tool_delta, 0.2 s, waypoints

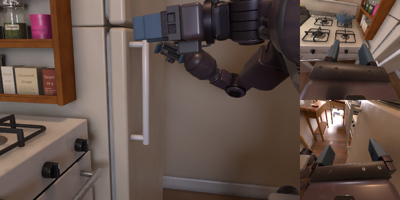R 76 51 1078, -33 7 -94, -89 -36 29, 94. L -5 -18 492, -94 10 31, 32 5 95, 54. Camera 1129, 0 22 98, 100 0 0

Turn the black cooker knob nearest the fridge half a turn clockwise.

R499500500 L473512517496493464475
